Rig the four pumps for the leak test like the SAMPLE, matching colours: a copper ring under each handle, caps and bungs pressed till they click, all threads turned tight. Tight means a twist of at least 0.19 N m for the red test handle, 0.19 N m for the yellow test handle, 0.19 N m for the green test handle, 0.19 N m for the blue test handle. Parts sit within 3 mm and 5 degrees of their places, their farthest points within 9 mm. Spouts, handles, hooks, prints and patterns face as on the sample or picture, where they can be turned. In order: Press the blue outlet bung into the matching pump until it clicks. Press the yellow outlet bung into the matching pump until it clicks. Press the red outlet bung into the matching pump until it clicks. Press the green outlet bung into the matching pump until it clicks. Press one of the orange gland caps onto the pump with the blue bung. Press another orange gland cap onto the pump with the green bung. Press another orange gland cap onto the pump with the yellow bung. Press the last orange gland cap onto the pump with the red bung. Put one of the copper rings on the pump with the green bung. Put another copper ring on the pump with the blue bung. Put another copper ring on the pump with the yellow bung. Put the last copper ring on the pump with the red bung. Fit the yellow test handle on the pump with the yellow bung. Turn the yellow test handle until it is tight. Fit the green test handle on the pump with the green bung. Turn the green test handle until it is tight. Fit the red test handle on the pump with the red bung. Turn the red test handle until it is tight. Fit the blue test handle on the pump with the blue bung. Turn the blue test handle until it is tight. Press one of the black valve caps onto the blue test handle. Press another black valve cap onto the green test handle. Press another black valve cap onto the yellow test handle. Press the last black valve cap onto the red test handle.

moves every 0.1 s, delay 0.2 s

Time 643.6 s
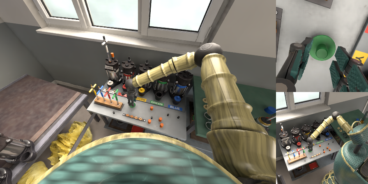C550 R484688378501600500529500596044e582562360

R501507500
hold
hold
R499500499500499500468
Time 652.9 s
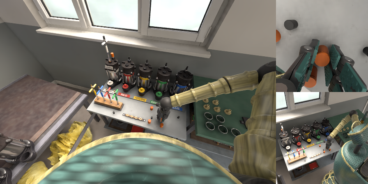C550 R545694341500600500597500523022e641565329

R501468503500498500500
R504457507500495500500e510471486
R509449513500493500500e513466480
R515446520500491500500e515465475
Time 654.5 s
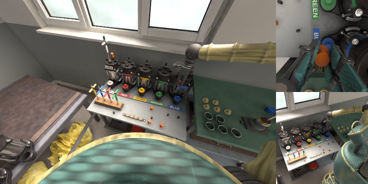C550 R577624385499600499555501584022e657533301

R529471548501488499500e491495511
R528475549501490499500e488498516
R525485547501492499500
R520494540501494499500
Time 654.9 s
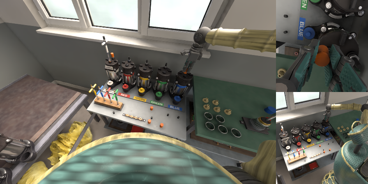C550 R589612402499600499538501593022e655532304

R513500530
R507504520
R502504510
R500502503500500500500
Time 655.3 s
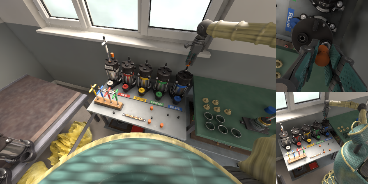C550 R598608420500600500529501596022e649531311

hold
hold
hold
hold
R498499499
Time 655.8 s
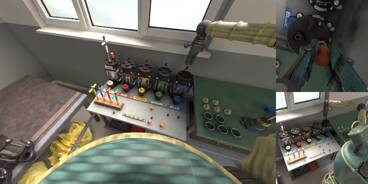C550 R599609422500600500529500596022e648532313

hold
hold
hold
R502505499
R504509499
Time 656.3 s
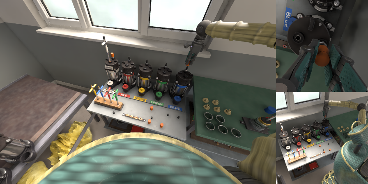C550 R598609421500600500529500596022e648532313

R503511499
R501509500e502507501
R499509500
R499510499
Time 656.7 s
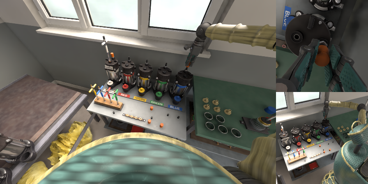C550 R600613421500600499529501596022e648533313

R499516499
R500520500
R500520500
R499518500
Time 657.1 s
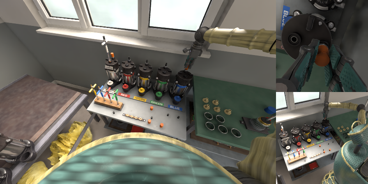C550 R600619421500600499529501596022e649535314

R499519500
R499518500
R500511500e503507499
R500503500
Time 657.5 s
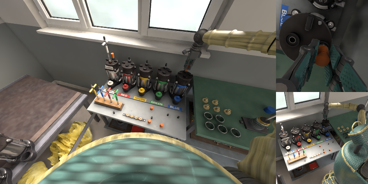C550 R600620422501600500529500596022e649536316

R499502500
R499501500
hold
hold
hold
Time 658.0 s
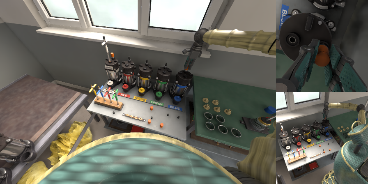C550 R600619421501600500529500596022e649536314

R499500500500500501518
hold
hold
hold
hold
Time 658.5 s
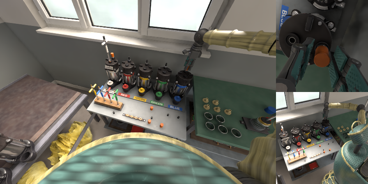C550 R600620421500600500529500596040e649536314

hold
hold
R499491500
R498482498500500499504
R496476489
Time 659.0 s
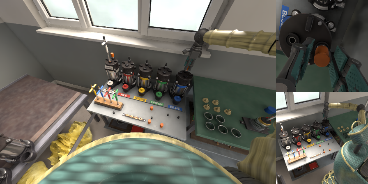C550 R600619421500600500529500596040e649536314

R492475478e509492485
R485482465e515495478
R479495455e516497476
R474508450e516500477
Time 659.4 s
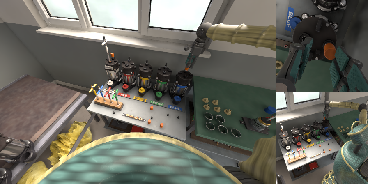C550 R597610415501600500529499596044e651532310

R472518449e514504481
R472525451e512505485
R472530452499500501500e510508489
R472533454e508510493
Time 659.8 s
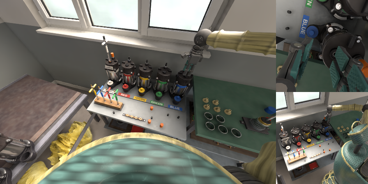C550 R588612396501600501529499596044e657532300

R473535455e505510497
R473536456e503510500
R473536457e502511503
R474537458e499511507
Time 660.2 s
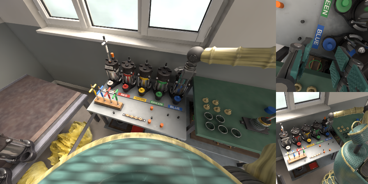C550 R575629374501600501529499596044e661536297

R475538459e497510510
R475539459e494512514
R475540459e491513518
R475541460e490516521
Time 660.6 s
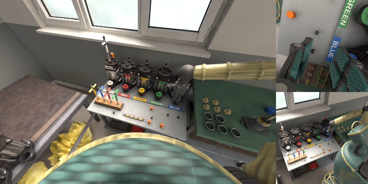C550 R565643358500600500529499596044e660540300

R476541462e489519523
R478543464e486523526
R480544467e484526527
R484542473e485528524
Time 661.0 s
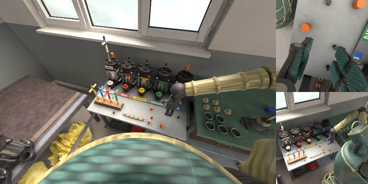C550 R553663339500600500529500596044e656547309

R488537481e488527519
R493528489e491520513
R497519495e495513507
R499509498e499507502
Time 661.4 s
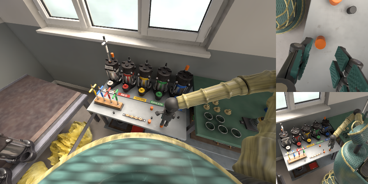C550 R547681329500600500529500596044e649558320

R500503499e499504500
hold
hold
hold
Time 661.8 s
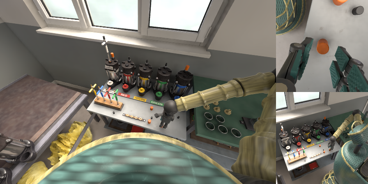C550 R547685328500600500529500596044e648562322

hold
R500499500
R501499501
hold
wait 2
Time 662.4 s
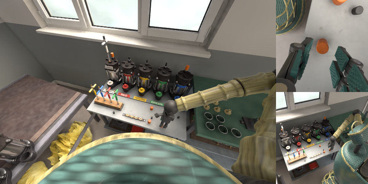C550 R547684328500600500529500596044e648562321

R498505500
R497511500
R497517500
R498520500
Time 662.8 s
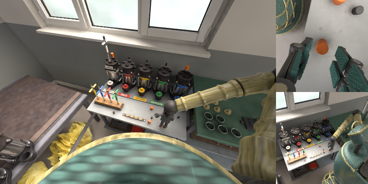C550 R547686328500600500529500596044e648562322

R499518500e495514505
R499513500e499511502
hold
hold
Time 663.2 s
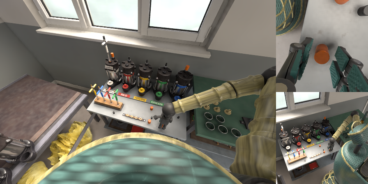C550 R546693328500600500529500596044e645567325

R500500500500500500471
hold
hold
hold
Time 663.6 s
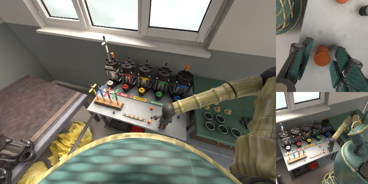C550 R546695328500600500529500596036e645569325

hold
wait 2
R500499500500500500490
hold
hold
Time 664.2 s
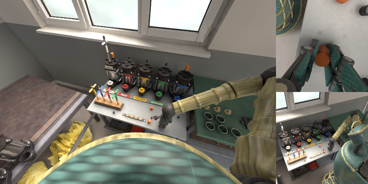C550 R546695328500600500529500596022e645569325

hold
R499500500
hold
hold
hold
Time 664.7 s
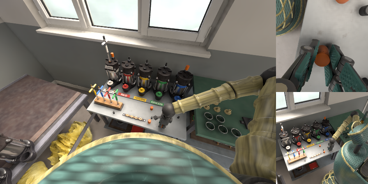C550 R546694328500600500529500596022e645568325

R500492500
R500482500
R500469503e506480492
R500460507e508474489
R500453516e505468489
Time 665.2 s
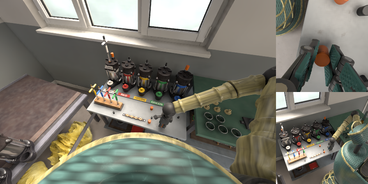C550 R546691328500600500529500596022e646566324

R501449525e504464488
R502448533e502465488
R502452538e501470490
R503454542e499474492
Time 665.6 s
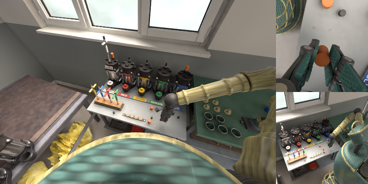C550 R546671335500600500529500596022e649553319

R503457544e497478495
R503460546e495480498
R503461547e494482500
R503462548e491485503
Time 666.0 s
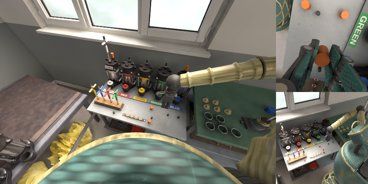C550 R548651352500600500529500596022e650541315

R504464549e490487505
R504465550e489488507
R504465551e487489509
R504466551e485490511
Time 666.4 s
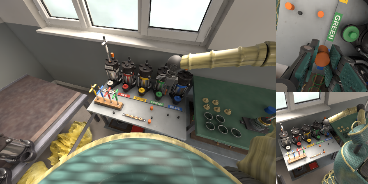C550 R549635373500600499529501596022e646534316

R504468551e483491513
R505469553e481492515
R506472555e479494517
R506476556e478497519
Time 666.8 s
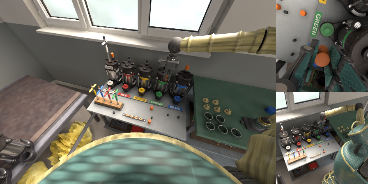C550 R552620395500600499529501596022e640529320

R507480555e477500520
R508489549e478503519
R508495543e480506518
R506501530e486506513
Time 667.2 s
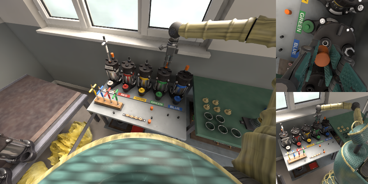C550 R554610416499600499529501596022e631528329

R505505519e491505509
R503504509e496503504
hold
hold
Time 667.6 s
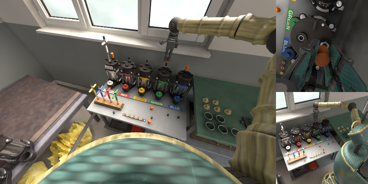C550 R557608433499600499529501596022e624531335

hold
hold
hold
R501505500
R503509500
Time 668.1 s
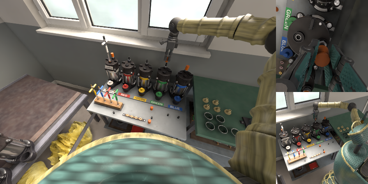C550 R558609434500600500529500596022e624531335

R503510500
R501508500
R499507499
R499507499
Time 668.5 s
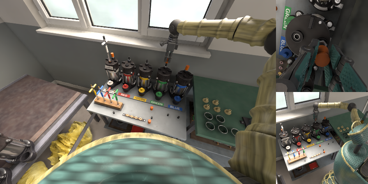C550 R559612434500600500529500596022e624532335

R499509500
R500512500e501507502
R500515500e501509503
R500518500e501510503
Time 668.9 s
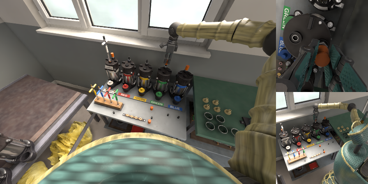C550 R559615434500600500529500596022e624533336

R499517500
R499518500
R500519500
R500518500
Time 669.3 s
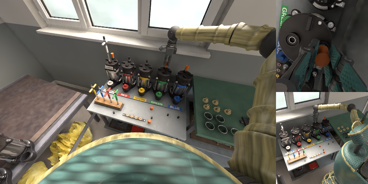C550 R559620434500600500529500596022e625536337

R500510500
R500503500
R500501500
hold
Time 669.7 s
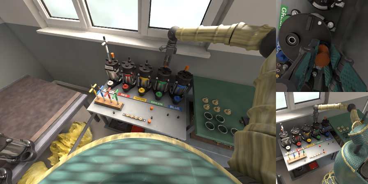C550 R559620435500600501529499596022e625536337

hold
R499501500499500500518
hold
hold
hold
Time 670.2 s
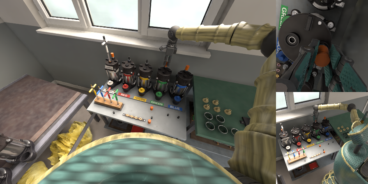C550 R559620434500600501529499596022e625535336

hold
hold
hold
R500492500
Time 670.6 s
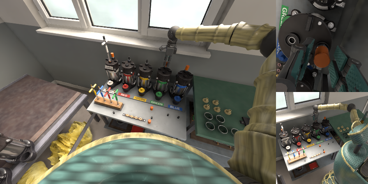C550 R559620434500600500529500596040e624535336

R499484499500500500504e502496497
R497476491
R494474481
R488478468
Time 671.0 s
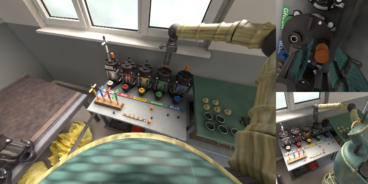C550 R558616433500600500529500596045e625534336

R483487457e515488483
R480502452e516495485
R479515450e513498488
R478526451e510501492
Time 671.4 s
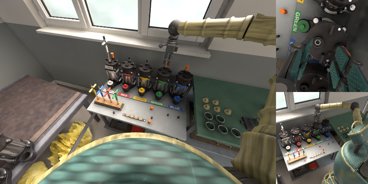C550 R553608419500600501529499596044e630528329

R478531454e507505496
R479536456e504507500
R481538458e501509503
R482541461e501512505
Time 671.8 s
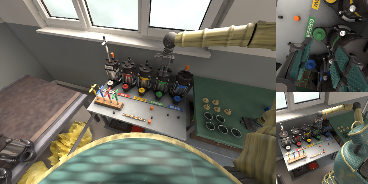C550 R544619398500600501529499596044e634528325

R483544464e496514509
R484546468e495516511
R486549471e493519513
R488552475e491522515
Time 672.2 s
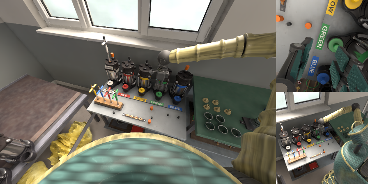C550 R536638382500600500529500596044e634532328

R490554479e490525516
R492556483e489529517
R494555487e489530516
R497547492e489527513
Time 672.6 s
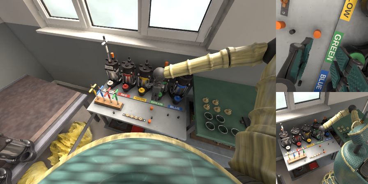C550 R531661372500600500529500596044e630541334

R498539495e492524510
R499529498e494518507
R500519499e497511504
R500509500e498505502
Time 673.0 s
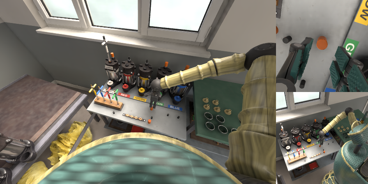C550 R530679368500600500529500596044e625553340

Re499501501
hold
hold
R498505500
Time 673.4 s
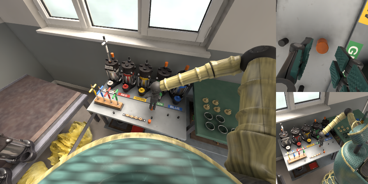C550 R530685368500600500529500596044e624557342

R496510500
R497516500e494511505
R498519501e496515504
R499518500
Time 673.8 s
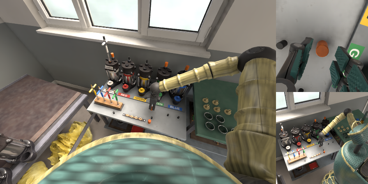C550 R529688368500600500529500596044e623558343

R500513500
R500505500
hold
hold
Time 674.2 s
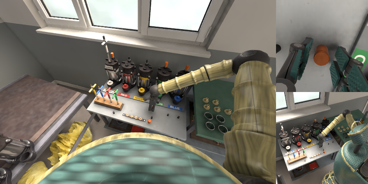C550 R529694369500600500529500596044e621562344

R500500500500500500471
hold
hold
hold
